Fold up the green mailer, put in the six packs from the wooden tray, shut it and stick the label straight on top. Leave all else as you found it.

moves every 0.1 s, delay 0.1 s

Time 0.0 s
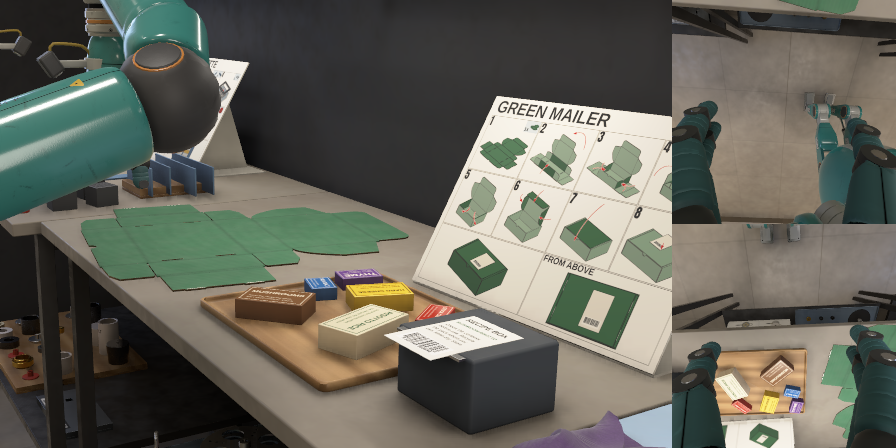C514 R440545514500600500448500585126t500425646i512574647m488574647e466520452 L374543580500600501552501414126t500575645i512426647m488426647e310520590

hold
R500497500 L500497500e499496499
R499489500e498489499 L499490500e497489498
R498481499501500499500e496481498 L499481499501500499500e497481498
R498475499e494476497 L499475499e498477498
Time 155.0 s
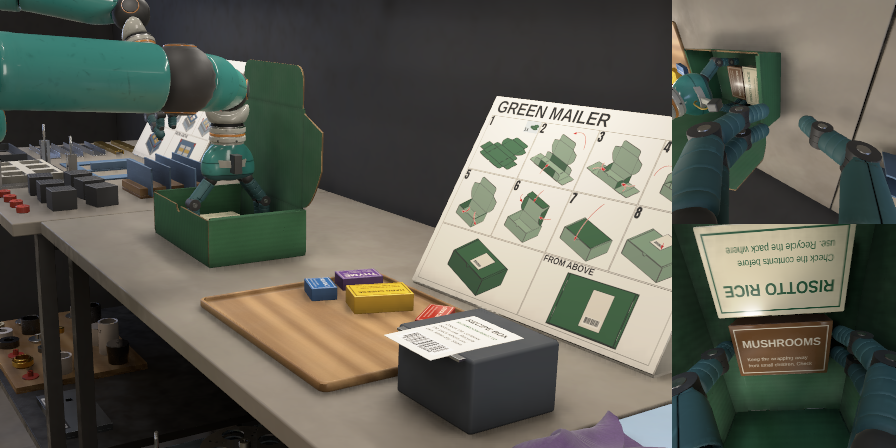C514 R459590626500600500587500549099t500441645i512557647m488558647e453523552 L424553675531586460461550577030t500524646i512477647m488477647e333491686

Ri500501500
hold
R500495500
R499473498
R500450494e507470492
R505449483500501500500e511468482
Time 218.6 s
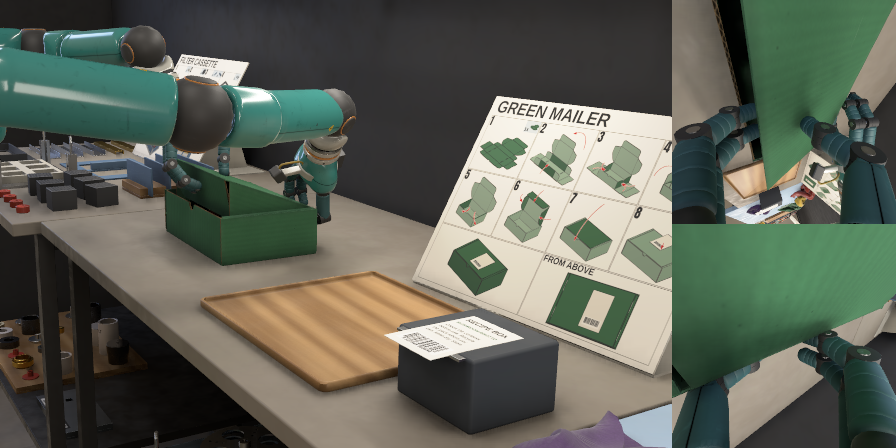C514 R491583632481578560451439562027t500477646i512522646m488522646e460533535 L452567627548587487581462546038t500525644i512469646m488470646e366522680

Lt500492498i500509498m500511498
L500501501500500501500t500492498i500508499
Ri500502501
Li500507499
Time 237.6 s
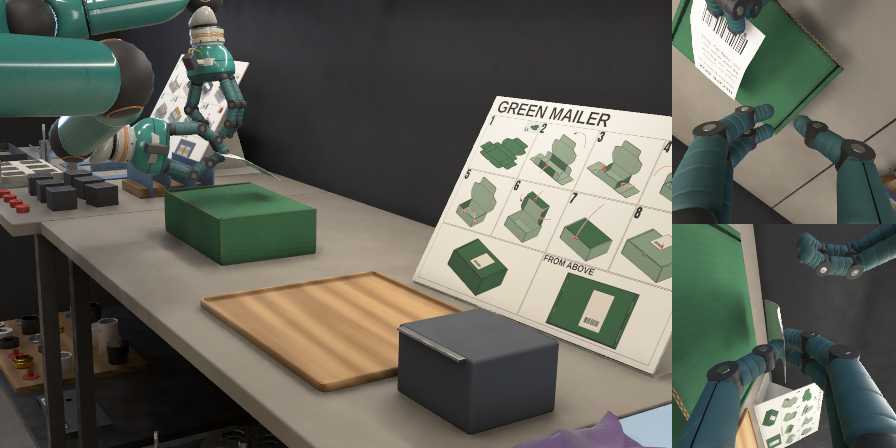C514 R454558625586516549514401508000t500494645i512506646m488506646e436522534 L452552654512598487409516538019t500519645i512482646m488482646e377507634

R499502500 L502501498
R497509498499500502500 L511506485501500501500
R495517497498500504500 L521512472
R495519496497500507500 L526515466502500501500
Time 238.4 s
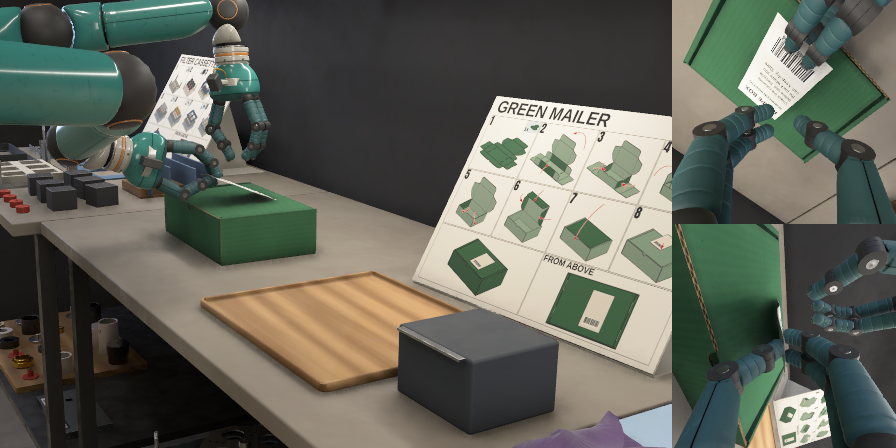C514 R452567623583530547526405515000t500494645i512506646m488506646e437525533 L463559639510599490408513538019t500519645i512482646m488482646e387511627

R501504500491500517500 L507524492507500503500
R501503501491500515500 L505522495505500503500
R501503501492500514500 L503518498503500502500
R500502500495500509500 L501514499
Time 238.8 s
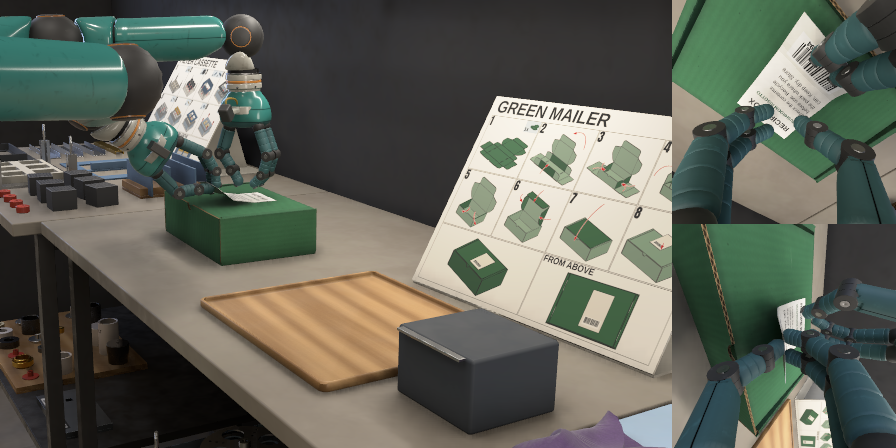C514 R451571623570560539552420530000t500493645i512506646m488506646e439523532 L468570634504600500408504538019t500519645i512482646m488482646e392515622

R500501500 L500512499
L500508500500500500500
hold
hold
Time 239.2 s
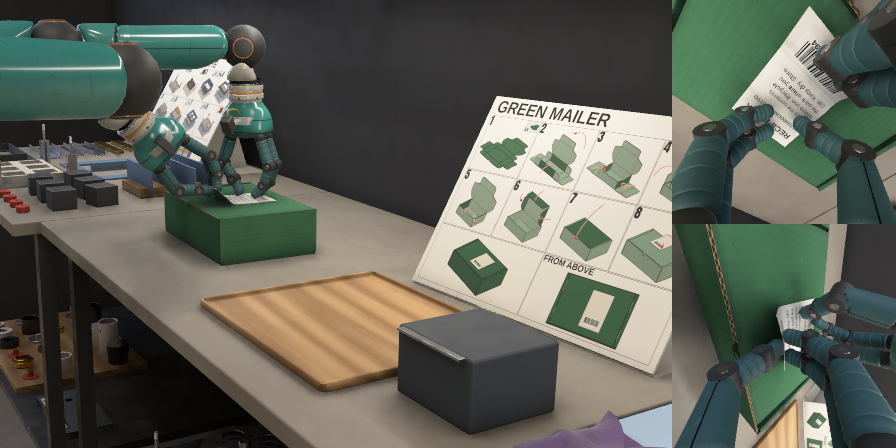C514 R451571623565567536559426533000t500493645i512506646m488506646e439523532 L468573634504600501408503538019t500518645i512482646m488482646e392517622

hold
L500508500t500501501i500501500
hold
hold
R501498500498500503500t500506497i500495498m500496498 Li500501501
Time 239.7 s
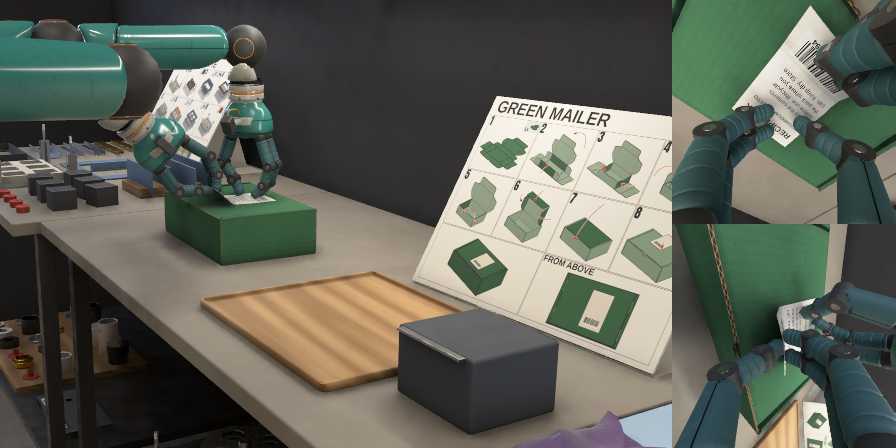C514 R451572623565567536559426533000t500493645i512506646m488506646e439523532 L468573634503600501408503538019t500518645i512482646m488483646e392517621

R501497501496500506500t500499500i500499500m500499500 Lt500501502m500500501
R502497501496500508500t500498500i500502500m500502500
R501497501496500508500t500497500i500503500m500503500
R500498500497500505500t500497500i500504500m500504500 L500509500
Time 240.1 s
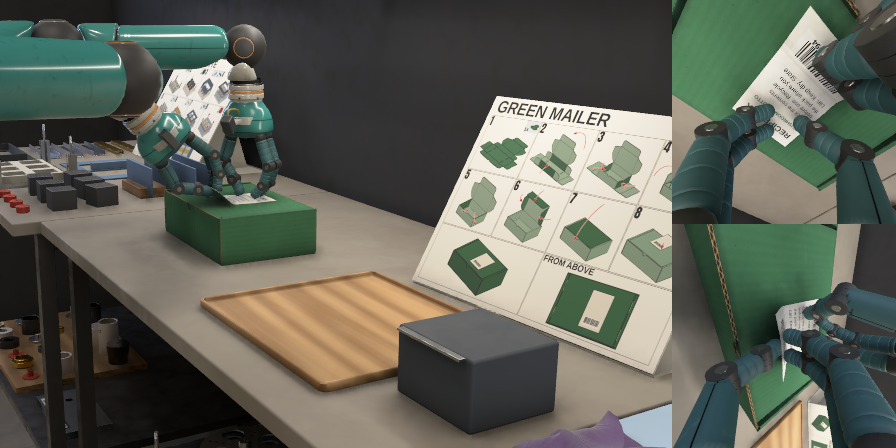C514 R451571623559574533564432536000t500491645i512507646m488507646e439522532 L468573634503600501408503538019t500518645i512483647m488482647e392517621

R497499499498500503500t500495499i500505500m500505500 Lt500502501
R496499498499500502500t500496499i500505500m500505500 Lm500500499
R495499498499500502500t500497499
R494498497t500498500m500502501
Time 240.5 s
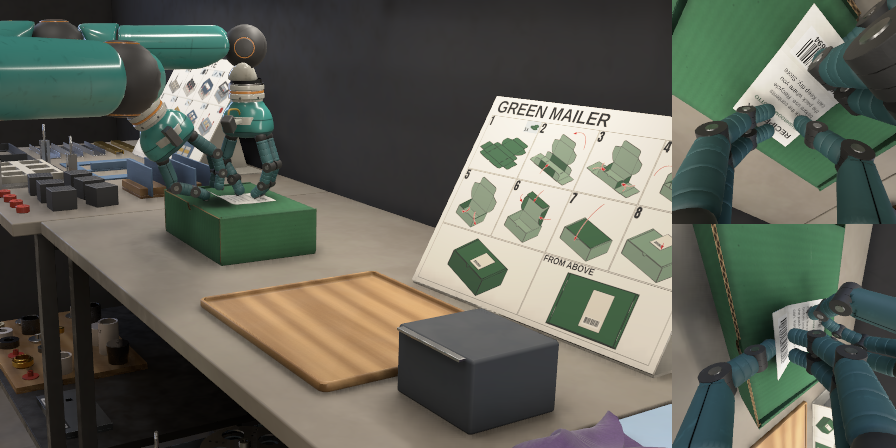C514 R451571623554578531568438538010t500485646i512513646m488512646e438522533 L468573634503600501408502538019t500519646i512483647m488483647e393517621

hold
R495498498 Li500499500
Rt500499499
R495499499 Li500498500
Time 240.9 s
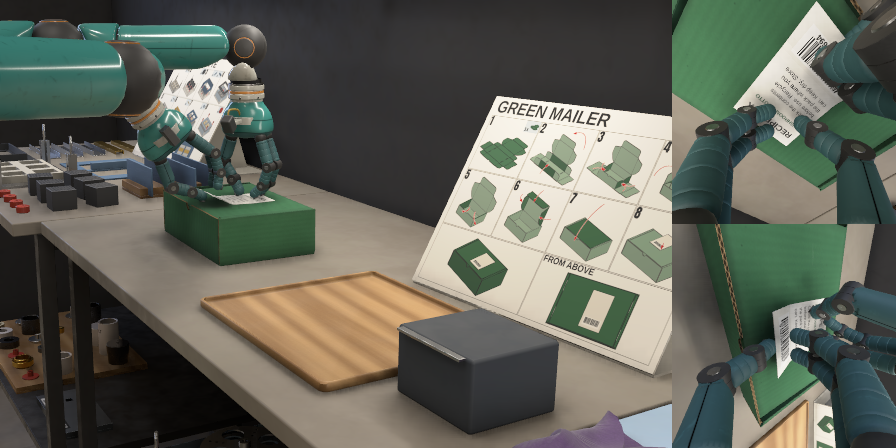C514 R450571622554579530569438538013t500484646i512514646m488514647e438522532 L468573634503600501408502538018t500519646i512484647m488483646e393517621

R495499499
R495498498
R495498498 Li500498500
R499500499t500501500
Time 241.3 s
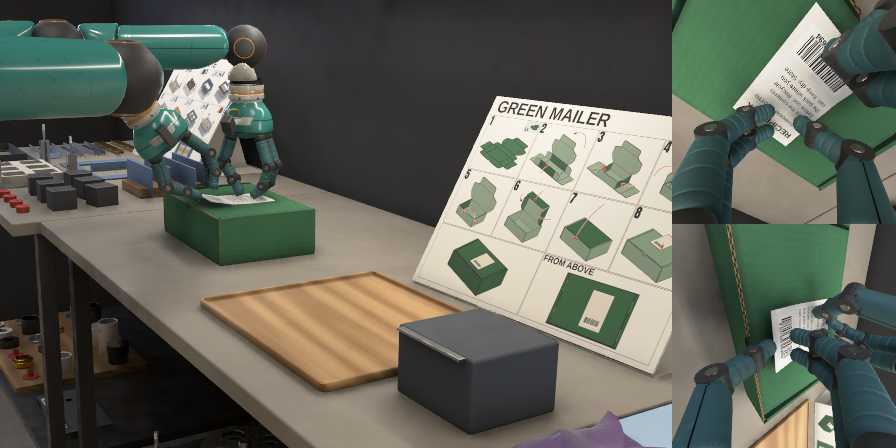C514 R448571621554579530569438539013t500483645i512514646m488514647e439522532 L468573634503600501408502538018t500518645i512483646m488483646e393517621

hold
R500501501
Lt500503501
R501500501
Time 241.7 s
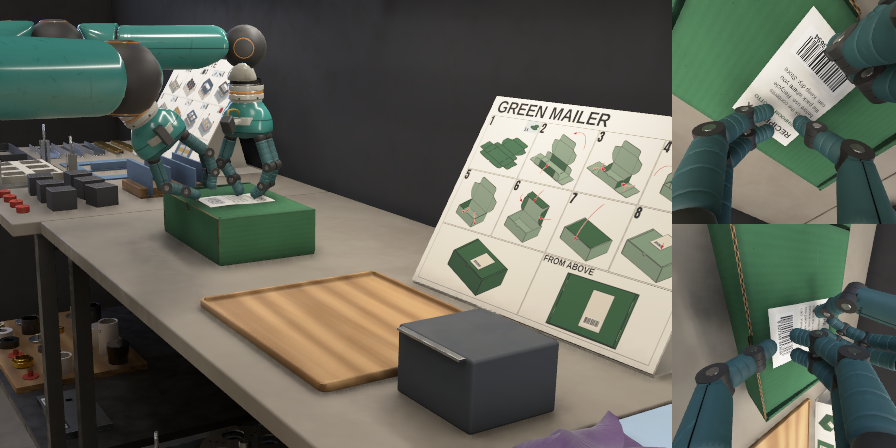C514 R448571621554579530569438539012t500484645i512514646m488514647e439522532 L468573634503600501408502538019t500518645i512482646m488483646e393517621

Lt500503502
Lt500503502
Li500500501
hold
R502501501
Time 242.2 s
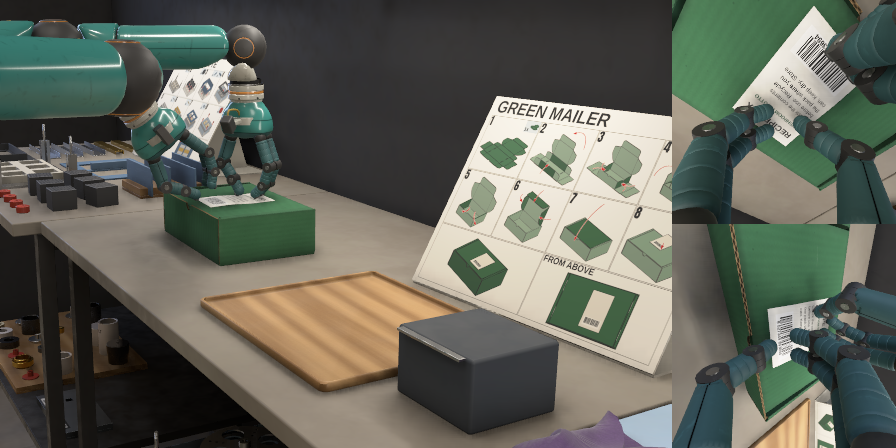C514 R448571621554579530569438539012t500485645i512514646m488514647e439522532 L468573634503600501408502538019t500518645i512482646m488483646e393517621

Lt500503502
hold
Lt500503502
hold
R497499497t500498501i500502501m500502500
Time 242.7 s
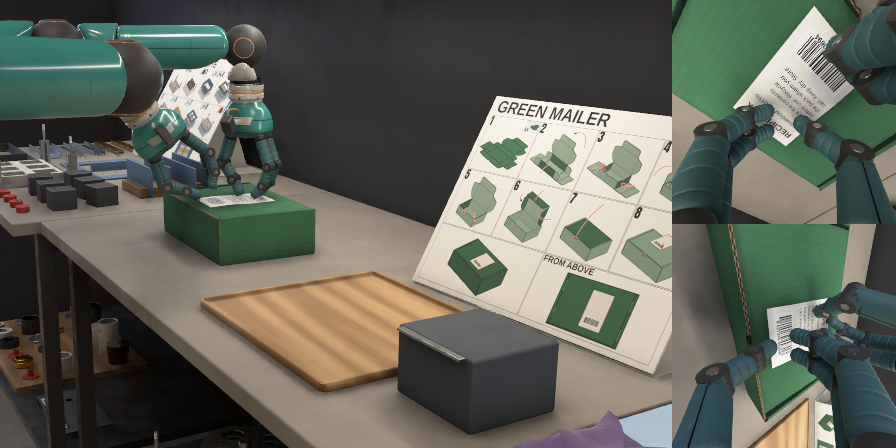C514 R448571621554579530569438539012t500485645i512514646m488514647e439522532 L468573634503600501408502538019t500518646i512482647m488483646e393517621

R491495489499499501500e507493495
R494489479497499503500t500496500i500504500m500504500e516489488 Li500501500
R504483470496498504500 Lt500504501
R518481462495495504500t500496500i500505500m500505500 L500506500
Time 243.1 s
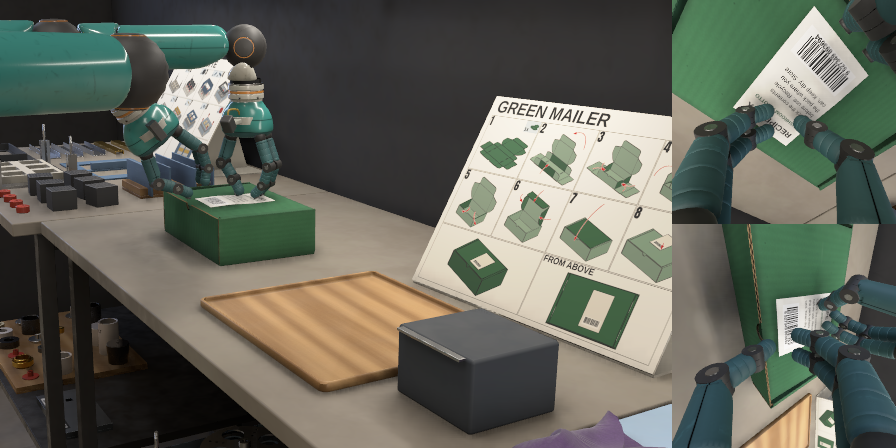C514 R446568616552580529569440540016t500482646i512516647m488516647e443519529 L468573634503600501408503538019t500518646i512482647m488483646e393517621

R532479458494490504500m500503500 L499500500
R539479455493486504500t500497500i500504500m500504500e539486450 L491496496e487494514
R542478453492484505500 L480495489
R541479453492482505500t500497500i500503500m500504500 L477501488t500499500i500499500
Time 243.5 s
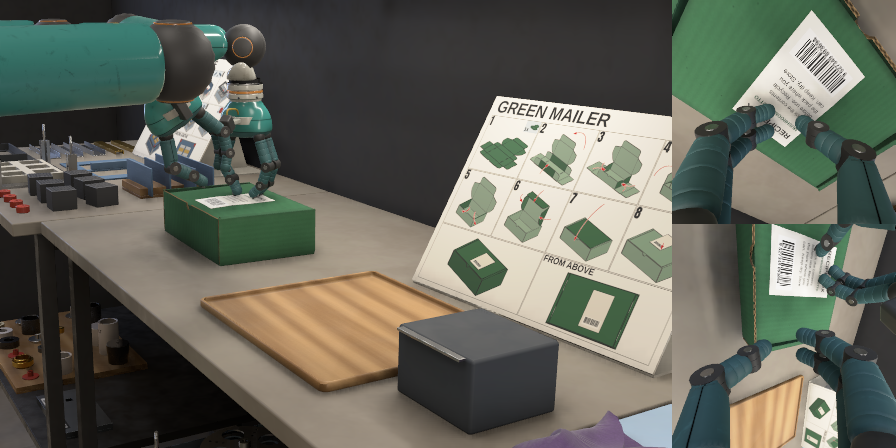C514 R457559598543585529566448554025t500478646i512521647m488520647e459514511 L467573633503600501408502538021t500521646i512483647m488483646e390516624

R539484454493480506500 L486512493t500497499
R538486454493478506500t500496500i500503500m500503500 L496514497
R536487454493477507500
R527491465494482505500t500498500i500502500
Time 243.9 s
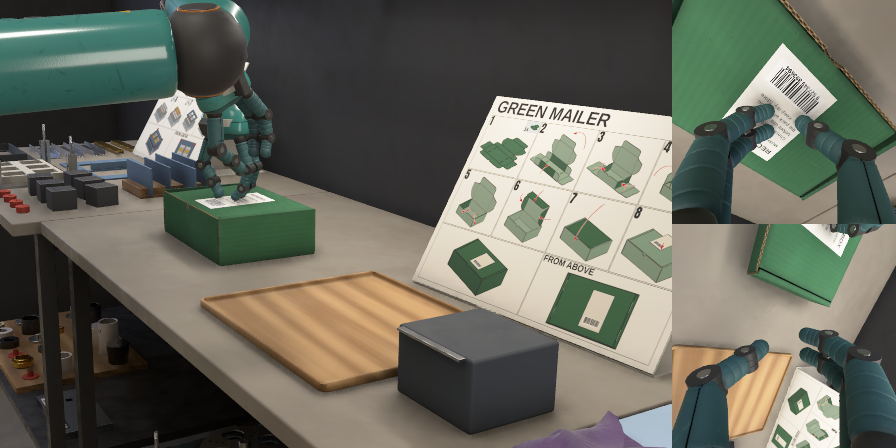C514 R474551577528591531549459577031t500475646i512523647m488524647e470511486 L460574630504600502408503538020t500520646i512482647m488483646e383516630

R513496485497491502500 Lt500498500
L500505499
L498498498
L491494493t500498500
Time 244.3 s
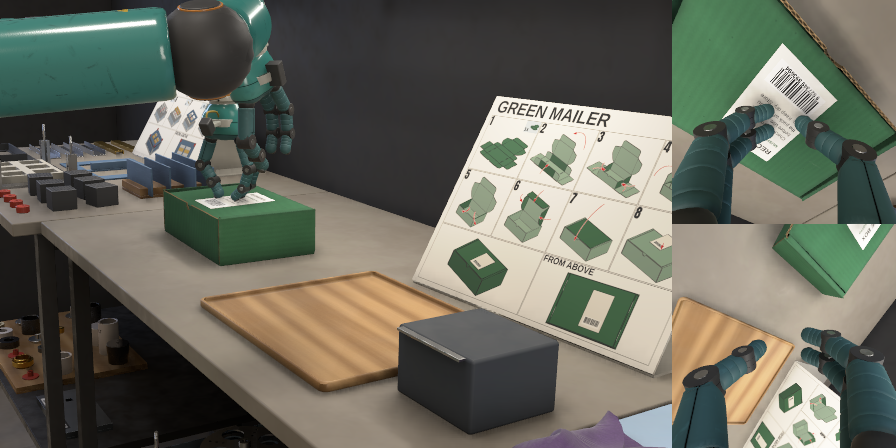C514 R480548568518594530537465586035t500473646i512525647m488525647e471511477 L460574630503600501408503538020t500519645i512482647m488483646e383516630

L480493488
L478502488t500501500
R500501500 L487512493t500501500
L496513498
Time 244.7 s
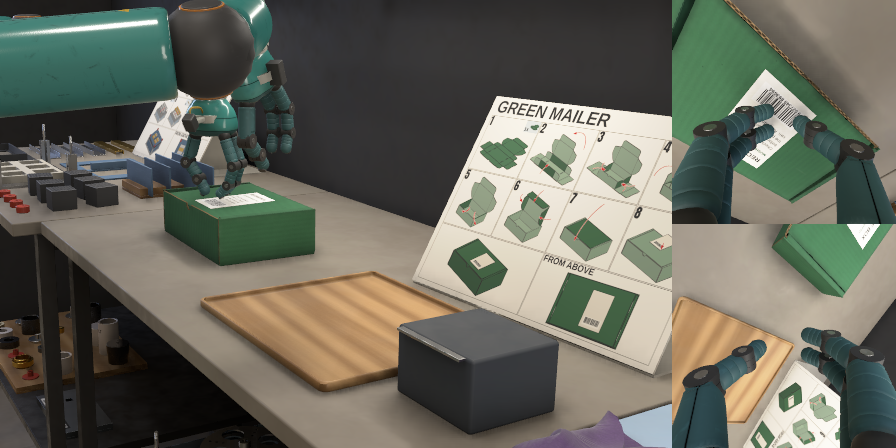C514 R480548568518594530537465586035t500473646i512525647m488525647e471510477 L453572625504600501408503538019t500518646i512482647m488483646e377515635

L500508499
hold
hold
hold
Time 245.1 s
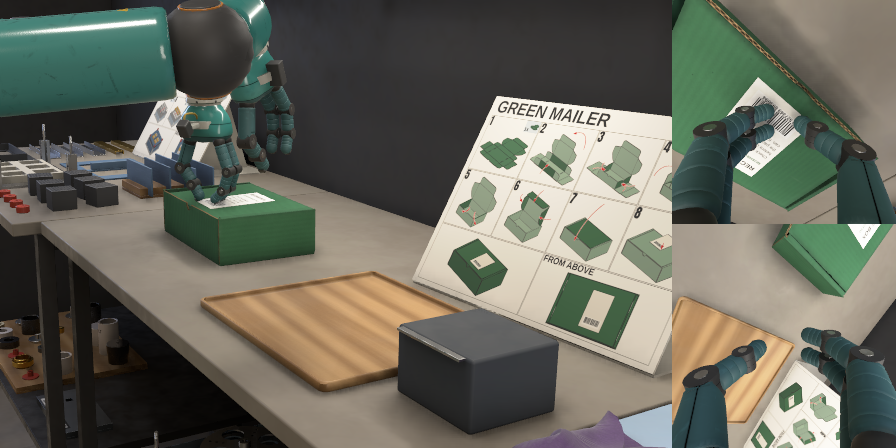C514 R480548568518594530537465586035t500473646i512525647m488525647e471510477 L452574625504600501408503538019t500519645i512482646m488483646e376516636

L499493501e499492501
Re500497499 L496478504500501500500t500502501m500498501
L490467516499506498500i500499500
L482466527498512496500t500502500i500498500m500497500
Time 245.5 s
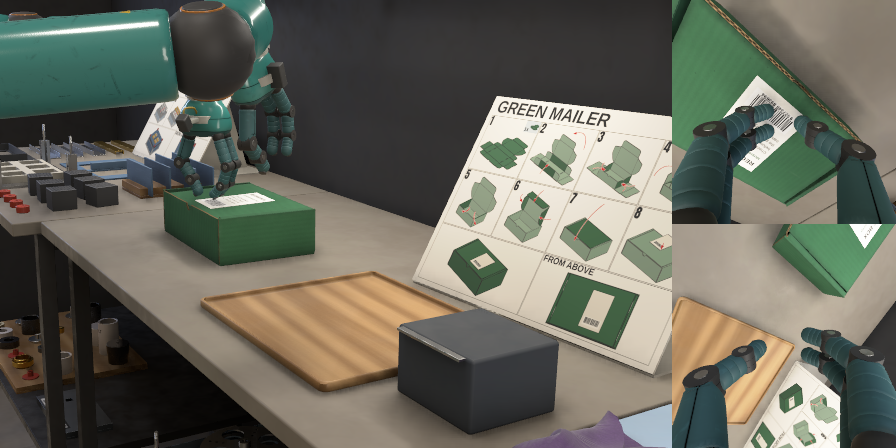C514 R481549568518594530537465586035t500473646i512525647m488525647e471510477 L451570626504600501408503539020t500519646i512482647m488482646e375513636

L476469536497515496500
L473469540497516496500t500502500i500497500m500497500
L473470541497517495500t500502500m500498500
L473470541498517495500t500503500i500497500m500497500
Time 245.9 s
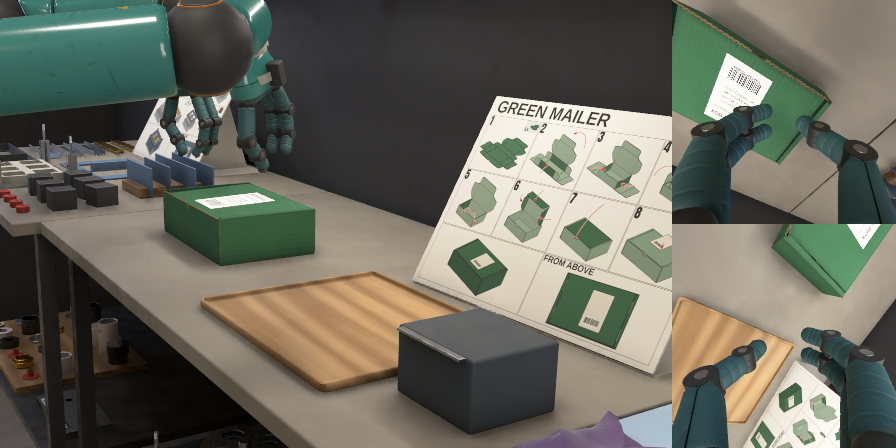C514 R480548568518594530537465586035t500473646i512525647m488525647e471510477 L442555640510599496418510557025t500521646i512480647m488480646e362508642

L473469541498517495500m500498500
L475471538498516496500
L485483523499509498500e491492501
L496495507499503499500e497495500
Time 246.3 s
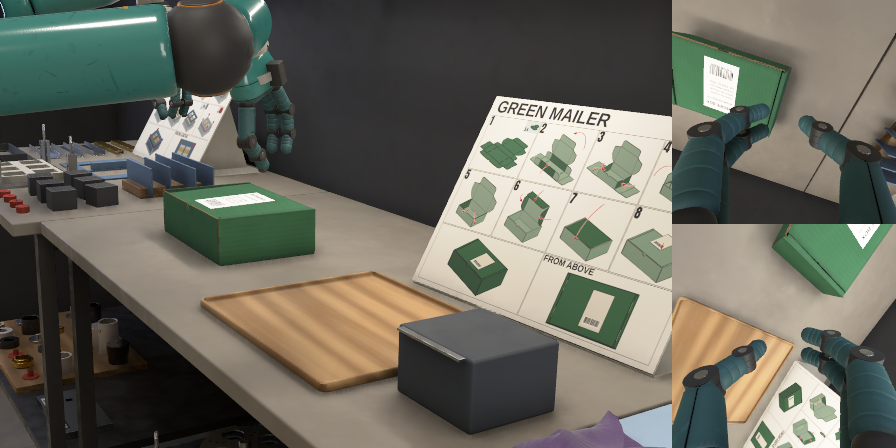C514 R480548568518594530537465586035t500473646i512525647m488525647e471510477 L431543656515598491434517573030t500524646i512477647m488477647e351504646

hold
hold
L500501500
hold
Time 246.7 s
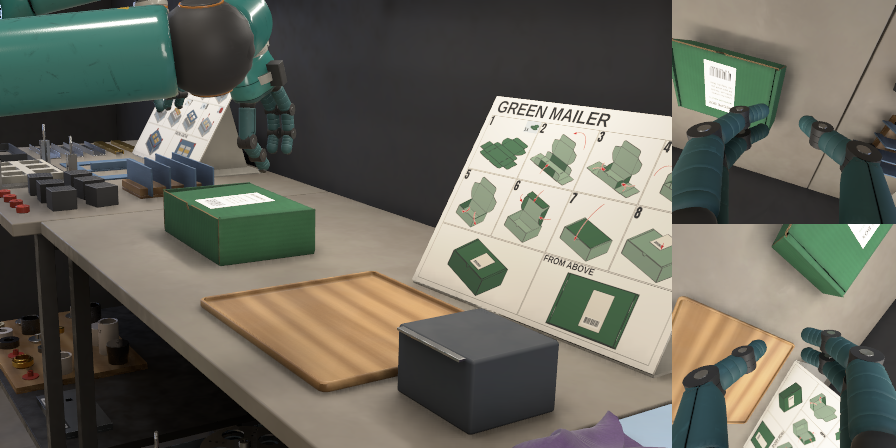C514 R480548568518594530537465586035t500473646i512525647m488525647e471510477 L429540660516598489439519577030t500524646i512477647m488477647e351503646

hold
L500502500
hold
hold
hold
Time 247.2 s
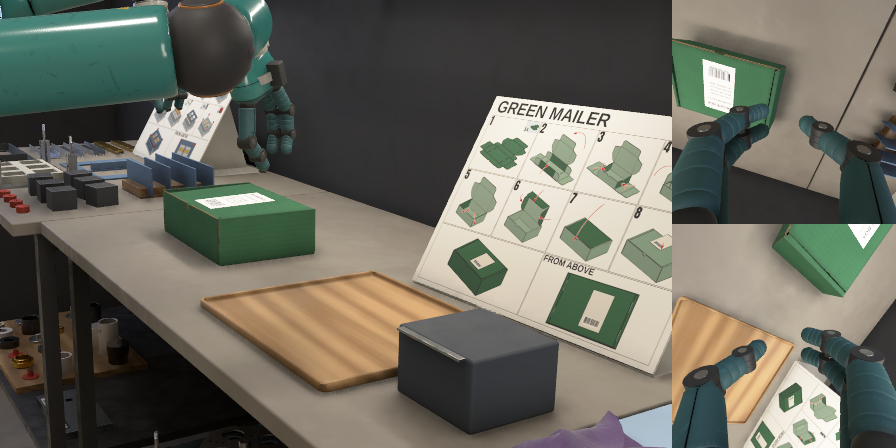C514 R480548568518594530537465586035t500473646i512525647m488525647e471510477 L429540660516598489439519577030t500524646i512477647m488477647e351503646

hold
hold
hold
hold
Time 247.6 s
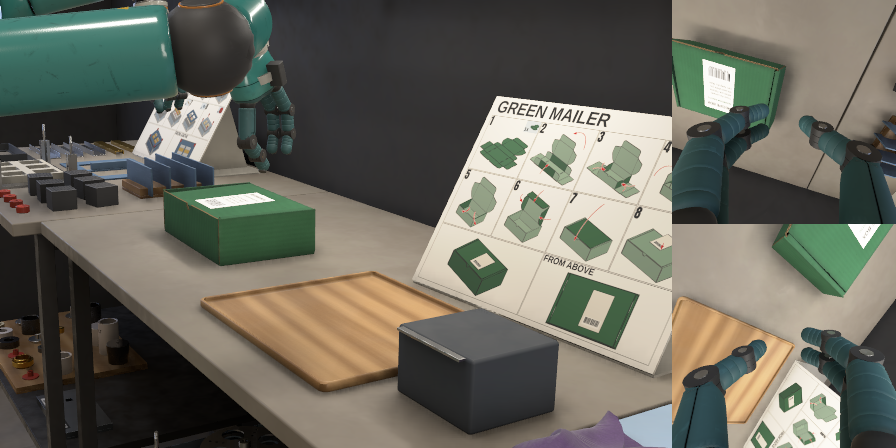C514 R480548568518594530537465586035t500473646i512525647m488525647e471510477 L429540660516598489439519577030t500524646i512477647m488477647e350503646

hold
hold
hold
hold
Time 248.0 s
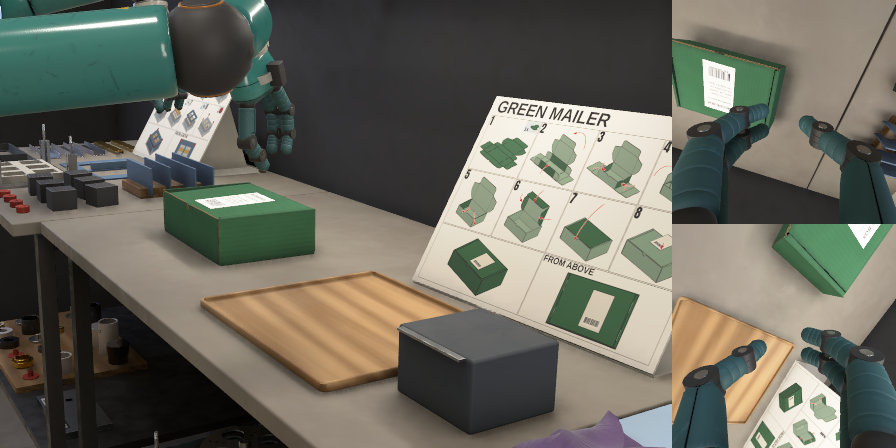C514 R480548568518594530537465586035t500473646i512525647m488525647e471510477 L429540660516598489439519577030t500524646i512477647m488477647e350503646

done
